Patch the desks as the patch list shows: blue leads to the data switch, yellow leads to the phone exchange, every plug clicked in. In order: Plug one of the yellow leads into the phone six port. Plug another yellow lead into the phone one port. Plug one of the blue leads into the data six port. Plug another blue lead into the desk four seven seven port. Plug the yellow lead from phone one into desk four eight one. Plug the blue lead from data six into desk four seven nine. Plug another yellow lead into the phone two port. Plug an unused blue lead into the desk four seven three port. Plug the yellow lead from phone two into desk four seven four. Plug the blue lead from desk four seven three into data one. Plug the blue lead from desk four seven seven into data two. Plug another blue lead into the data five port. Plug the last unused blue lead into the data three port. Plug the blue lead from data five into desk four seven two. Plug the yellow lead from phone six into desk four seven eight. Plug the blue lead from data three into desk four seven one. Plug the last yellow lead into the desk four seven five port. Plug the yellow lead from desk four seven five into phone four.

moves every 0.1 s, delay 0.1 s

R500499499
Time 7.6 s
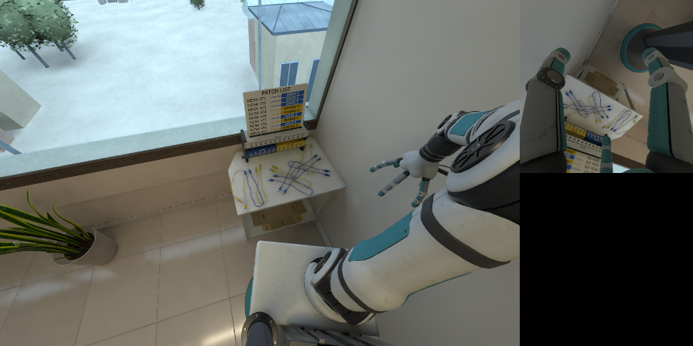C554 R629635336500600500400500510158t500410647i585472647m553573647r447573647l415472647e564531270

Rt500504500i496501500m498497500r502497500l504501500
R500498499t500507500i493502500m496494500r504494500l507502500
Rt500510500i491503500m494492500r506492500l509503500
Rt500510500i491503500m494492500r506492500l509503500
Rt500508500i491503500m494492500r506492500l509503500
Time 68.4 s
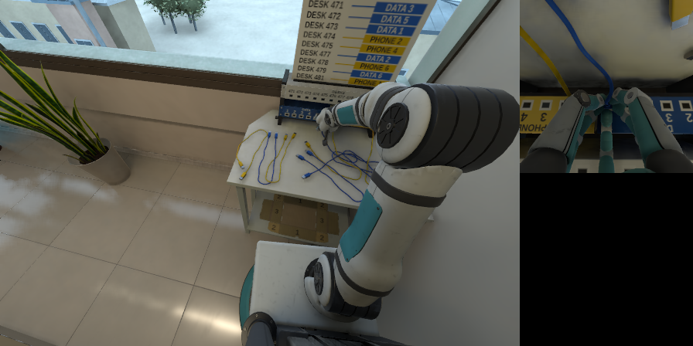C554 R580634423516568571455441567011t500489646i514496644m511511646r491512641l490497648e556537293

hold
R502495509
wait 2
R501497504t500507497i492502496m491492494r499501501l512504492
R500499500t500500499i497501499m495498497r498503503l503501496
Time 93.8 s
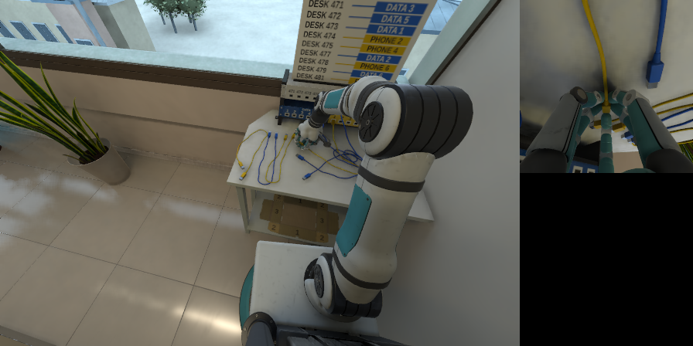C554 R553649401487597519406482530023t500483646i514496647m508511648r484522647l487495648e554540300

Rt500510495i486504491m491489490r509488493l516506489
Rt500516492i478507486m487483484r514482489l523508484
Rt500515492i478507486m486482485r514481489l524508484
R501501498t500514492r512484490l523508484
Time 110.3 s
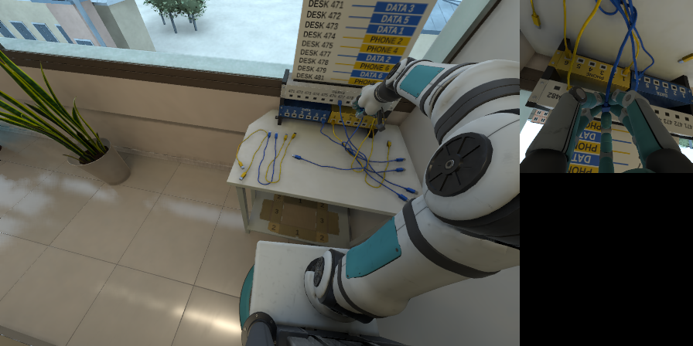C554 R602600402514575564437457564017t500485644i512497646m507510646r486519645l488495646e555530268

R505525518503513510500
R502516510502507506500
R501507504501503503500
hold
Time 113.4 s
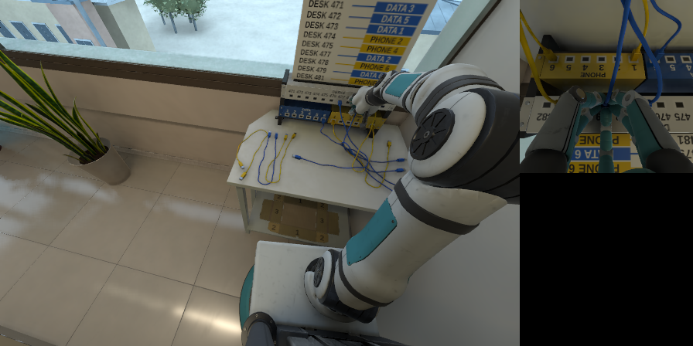C554 R605608416515569570455442567009t500485644i512496646m506509646r493509639l487493647e561533282

R505495511m491488491
R505496512t500503499i490504495m494492495r497505503l509506495
R504497512t500503499m494493495
Rt500504498i489505494m493492494r498503502l510507494
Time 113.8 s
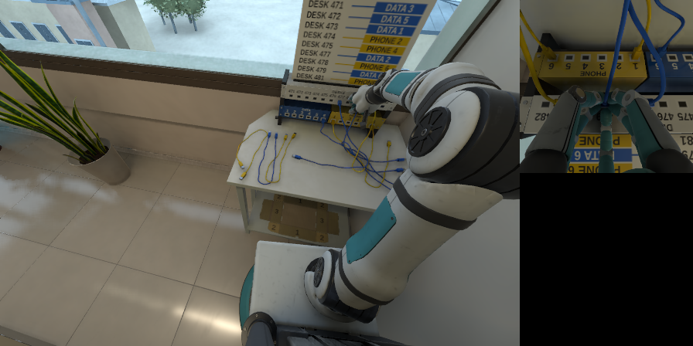C554 R606608418515570570455442568011t500483645i513495646m507508646r492511641l487492647e561534284

R504496510t500506498i487506494r500500499l511508493
Rt500507497i486506493m492491493r501499499l513509492
Rt500508496i485507492m491490492r501498499l514509491
hold
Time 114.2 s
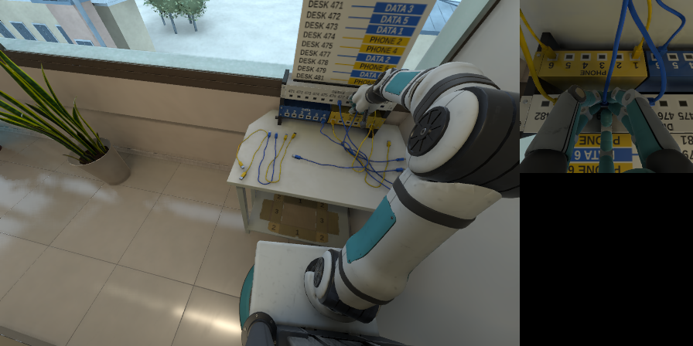C554 R606607418515570570455442568012t500482646i513494647m507507646r491512641l487491647e561534285

hold
hold
hold
R502498505m492492493r500501501l513508492
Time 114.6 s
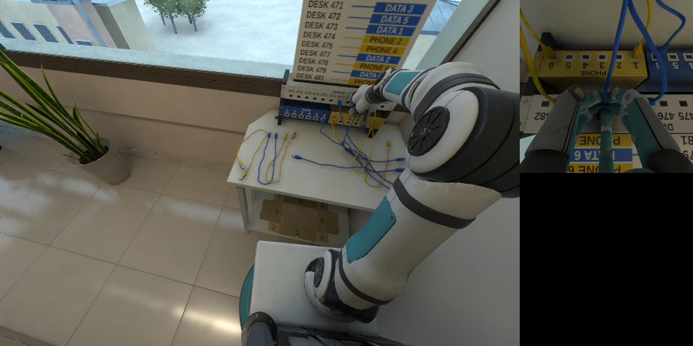C554 R606607418515570570455442568011t500482645i513494647m507507646r492511641l487491647e561534285

R500499500t500504498i492505495m496497496r498502502l507506495
R500499499t500499500i502501499m502505499r497505504l498503498
R500498498t500496501i508499500m505509500r496506505l493501499
R498493493t500495502i508498501m506509501l493501500
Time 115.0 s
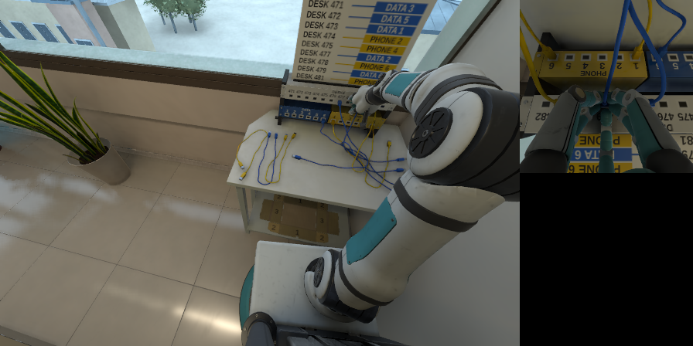C554 R606608417516569571455441567014t500483645i513495646m507509646r491513643l486492647e560533282

R496488484i507499501r498503502l494501500
R494482470501500499500i503499501m502503501l497500501
R490479459500499499500t500499500i502500500m501502500r499502500l498499500
R481484453498495499500t500496500i504499500m503504500r497504500l496498500
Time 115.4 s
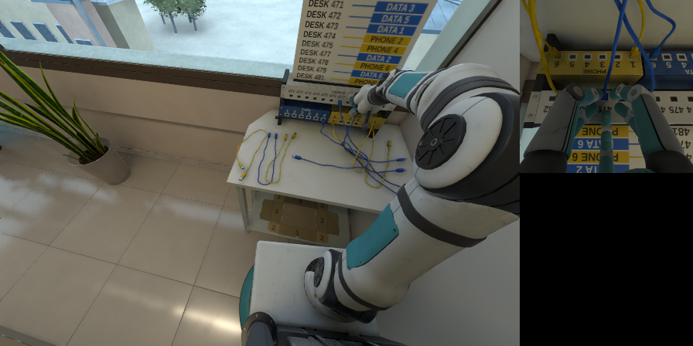C554 R604603410516568572454441566027t500478647i521493647m513517647r488517647l479494647e558531275

R471494454494491500500t500495500i504498500m503504500r497504500l496498500
R460509464491487501500
R452520476488483502500i502499500
R448527483487481503500
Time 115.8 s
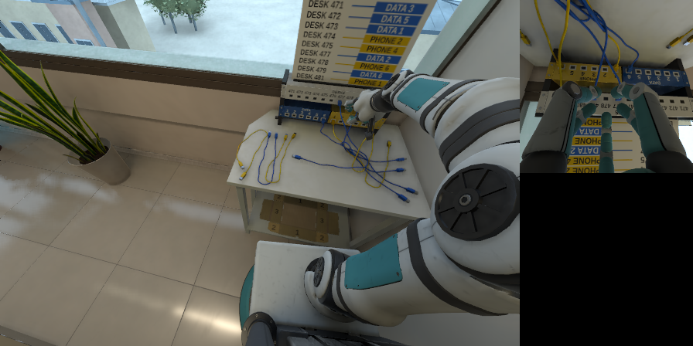C554 R589602391506574567444447564037t500473647i525492647m516521647r485521647l475492647e551529258

R447527484487480503500
R447527484487478503500
R448528484487478504500
R450532487486478506500
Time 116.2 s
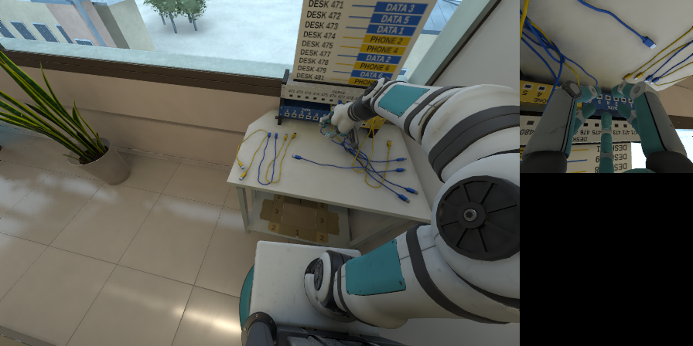C554 R566614384485585551428456554037t500473647i525491647m516522647r485522647l475492647e551529259

R455537490486480506500
R470541498486484506500
R485541504487489506500
R496532505491494504500
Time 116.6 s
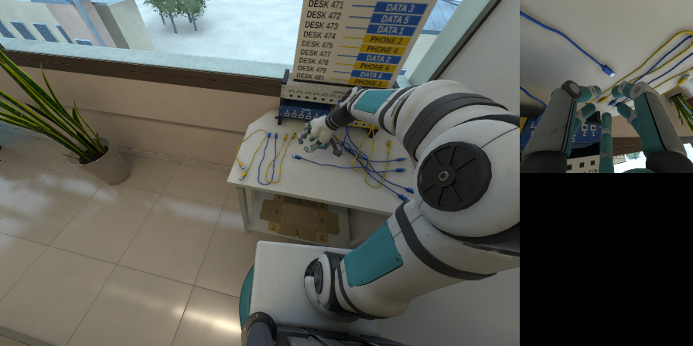C554 R550628380470591530420459543037t500473647i526491647m516522647r485522647l475492647e553530271

R500519504495497502500
R501508501498499501500
R501503500
hold
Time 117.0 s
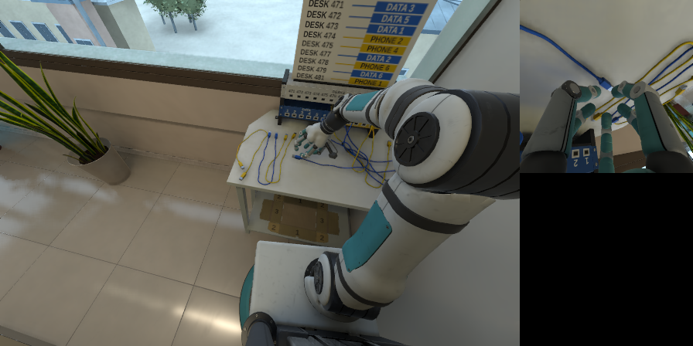C554 R549638382465592519419460542037t500473647i526491647m516522647r485522647l475492647e555533282

hold
R501499499
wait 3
R500508499
R499516499
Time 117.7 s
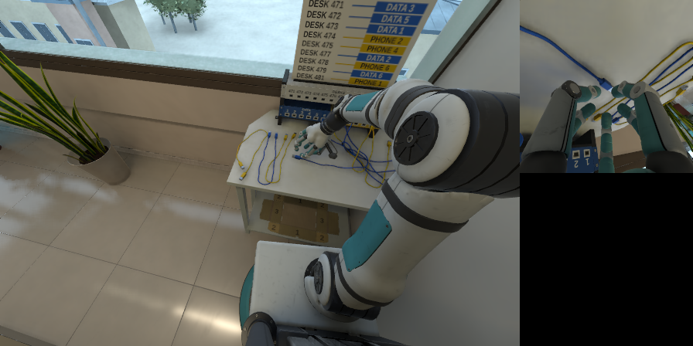C554 R549639382465592519419460542037t500473647i526491647m516522647r485522647l475492647e555533282

R498518499
R499514499
R500509499
R500506499
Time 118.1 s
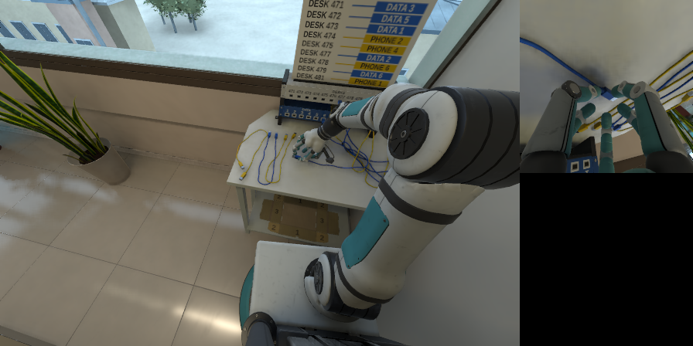C554 R548646382464592519419460542037t500473647i526491647m516522647r485522647l475492647e556534285

R500503499
R501501498
R503501493
R505501486500500501500
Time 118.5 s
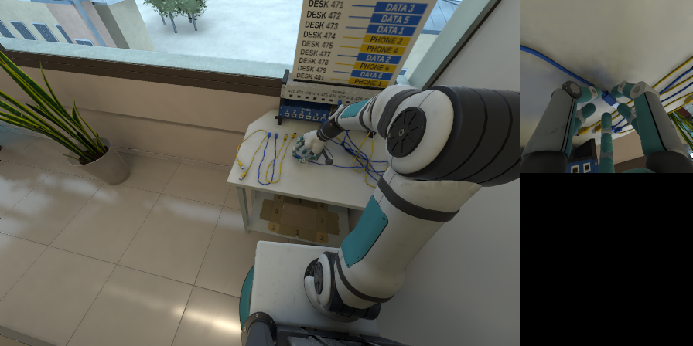C554 R548647382465592519419460542036t500475646i526491647m516522647r485522647l475492647e556534286

R507500479t500497501
R509499475t500495501
R510500473
R511500472t500495502
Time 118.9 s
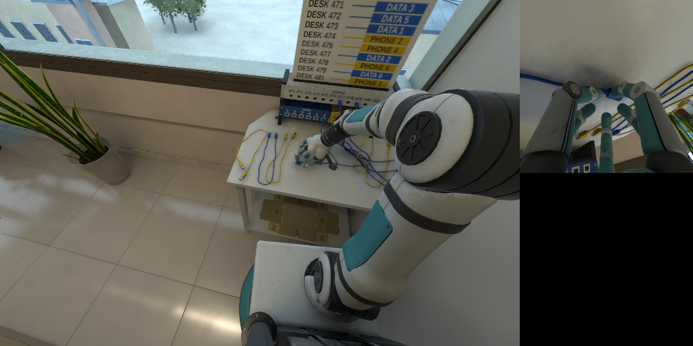C554 R551647373464591519419459542036t500475645i526491647m516522647r485522647l475492647e556532278

R511500471t500495502
R511500471
R510500473t500495502
R510500475t500494503
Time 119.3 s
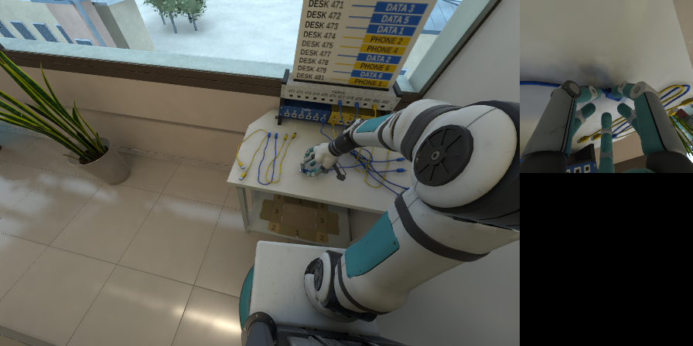C554 R556647362464591520419459542036t500475646i526491647m516522647r485522647l475492647e555530270

R509500478
R507500482
R504500489t500494502
R502497496
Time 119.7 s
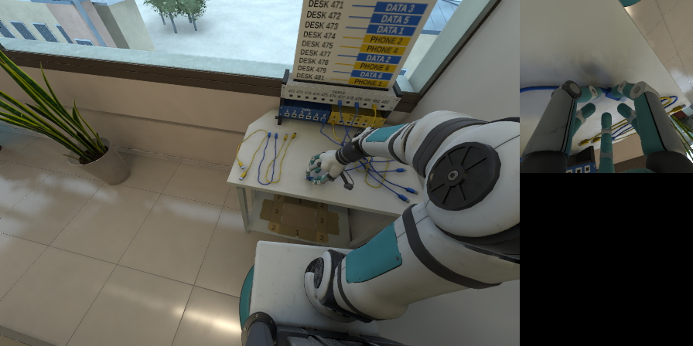C554 R559647354464591519419459542037t500474646i526491647m516522647r485522647l475492647e554529265

R502490498t500494502
R503482498
R504473498t500501500
R505470498t500504499
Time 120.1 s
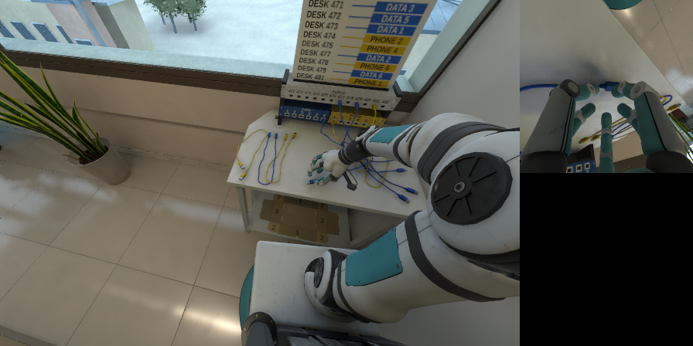C554 R560642352464591519419459542041t500468648i526491647m516522647r485522647l475492647e552529260

R504480498
R502493499t500503499
R500499500
hold
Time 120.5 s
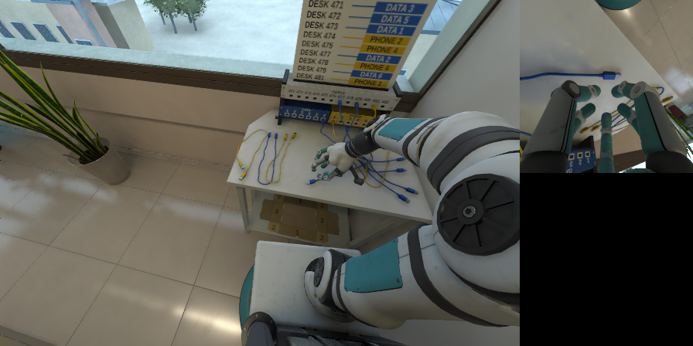C554 R561635352464591519419459542038t500472647i526491647m516522647r485522647l475492647e551529257

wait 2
R501500500
hold
R500500500
hold
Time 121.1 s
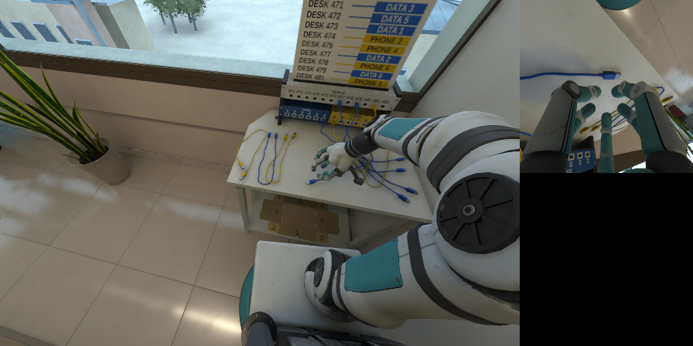C554 R561635352464591519419459542037t500473647i526491647m516522647r485522647l475492647e551529257

hold
hold
R499493502501500499500
R495486506502500498500
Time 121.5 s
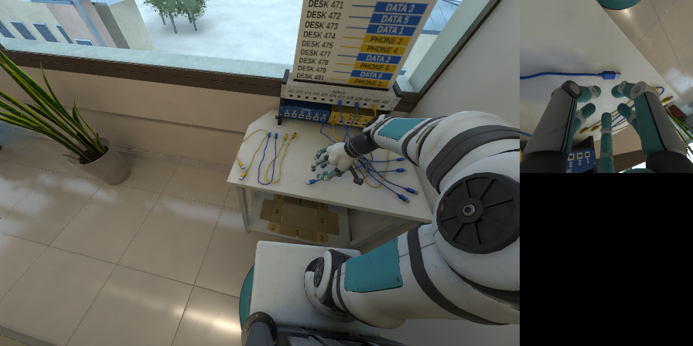C554 R561635352464591519419459542037t500473647i526491647m516522647r485522647l475492647e551529257

R486480517502501497500
R478478529499503496500
R474479541496508494500
R475483551495513494500
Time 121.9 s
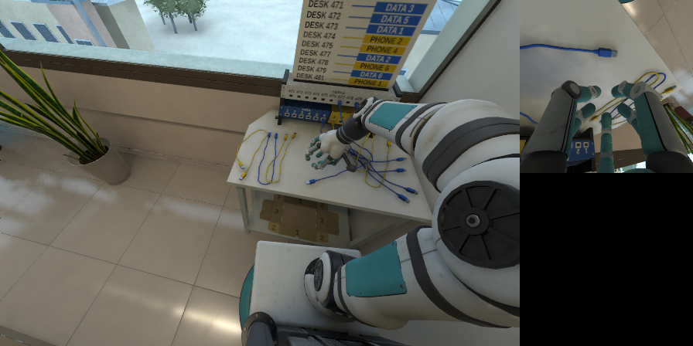C554 R552626364472594520419466547037t500473647i526491647m516522647r485522647l475492647e551529260

R481489558495520494500
R487494561495526494500
R491497562498530494500
R493498561500532494500
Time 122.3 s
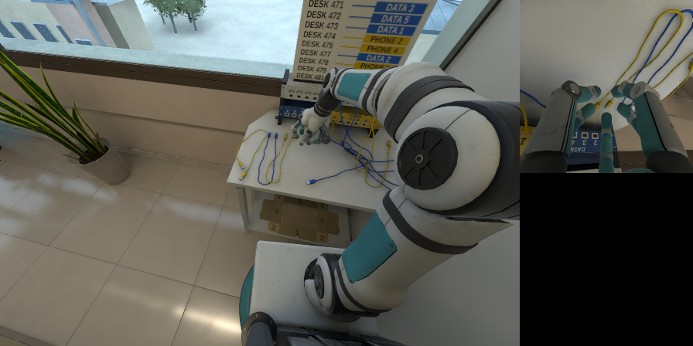C554 R546623387486597519434476571037t500473647i526491647m516522647r485522647l475492647e552531275

R494502560503532495500
R494508557504530495500
R496521543502526496500
R499533526499521497500
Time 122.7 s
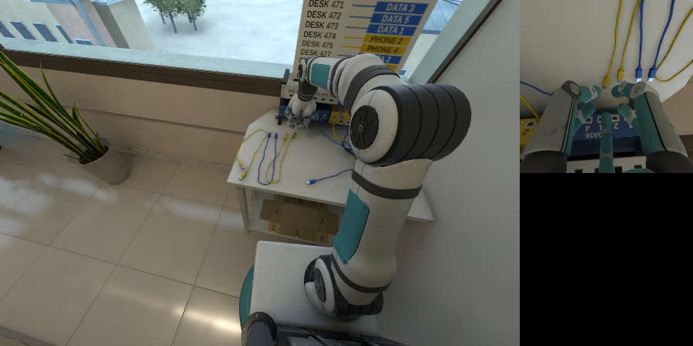C554 R544625412504597524470479593037t500473647i526491647m516522647r485522647l475492647e548538296

R501530510498513498500
R501519502499507498500
R501508498500504499500
R501504498
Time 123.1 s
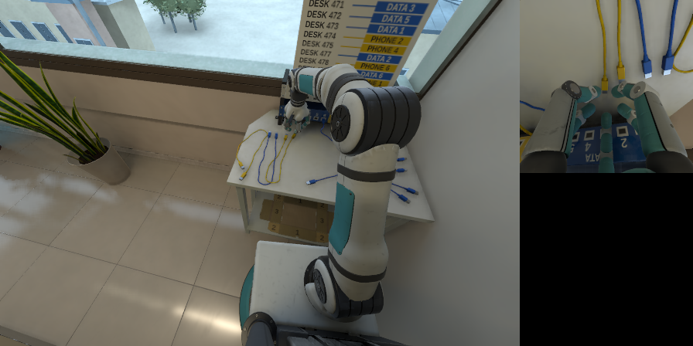C554 R544636417511597520486482597037t500473647i526491647m516522647r485522647l475492647e546545307

hold
hold
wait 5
R501498499
hold
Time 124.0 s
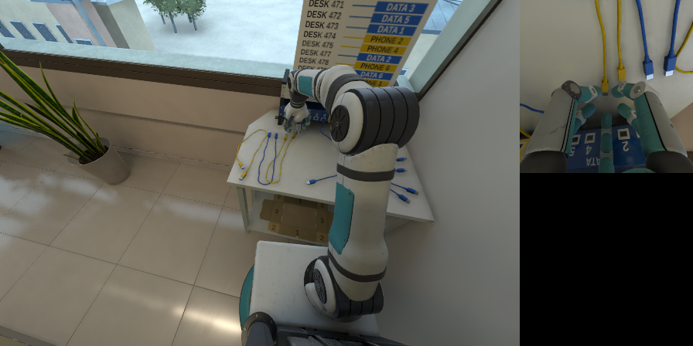C554 R544637416511597520487482597037t500473647i526491647m516522647r485522647l475492647e546545307

hold
hold
R502509498
R502519498500499500500
R502523498
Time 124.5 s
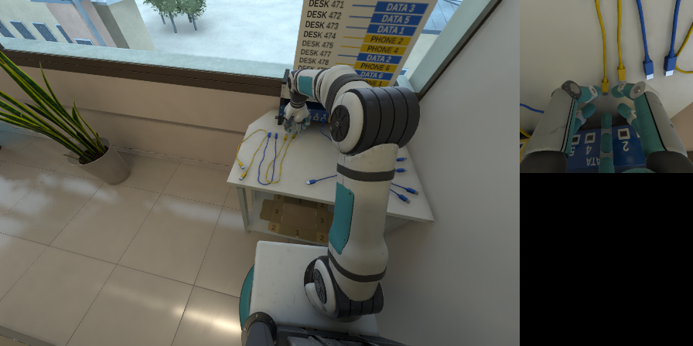C554 R544638416511597520487482597037t500473647i526491647m516522647r485522647l475492647e546545308

R501521498
R501517498
R501512499
R501508499
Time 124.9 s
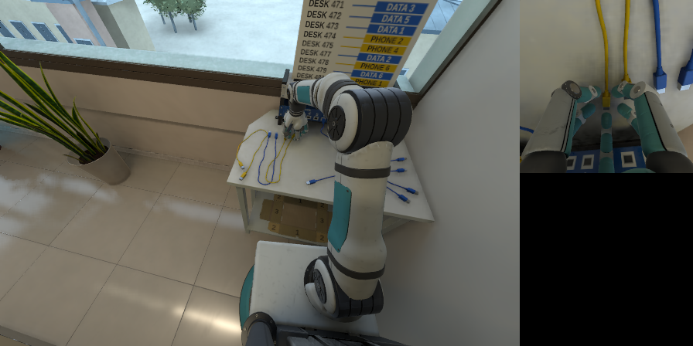C554 R544648416511597520486482597037t500473647i525492646m516522647r485522647l475492647e546547310

R500506499
hold
R500504500t500502501i498501501m498497500r502497500l504501500
Rt500503501i497502501m497496500r503496500l505502500
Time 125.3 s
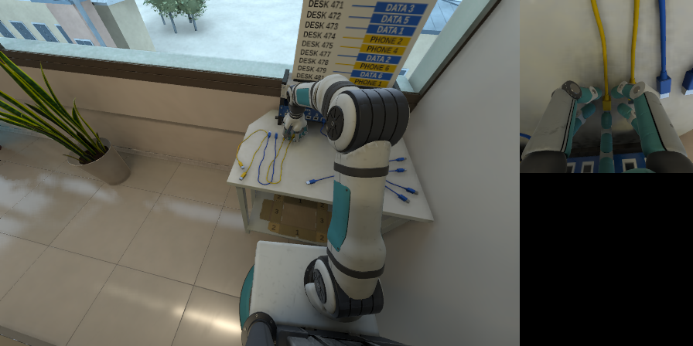C554 R544649416511597519486482597036t500475646i524492646m516522647r485522647l475492647e546548311

Rt500503501i497502501m497496500r503496500l505502500
Rt500504501i496502501m497496500r503495500l506502500
Rt500504500i496502500m497496499r500499499l506502499
Ri495502500m497496500l506502500
